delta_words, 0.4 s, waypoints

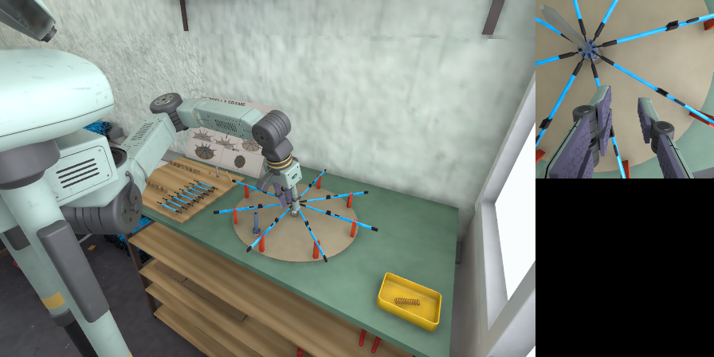R 63 447 644, 23 96 19, 67 -1 -74, 28. Base. Camera 562, 0 50 87, 100 1 0

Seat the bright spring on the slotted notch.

R left 108 down 2 away 128 tipnear 5 ccw 23 tipleft 4 B500500500
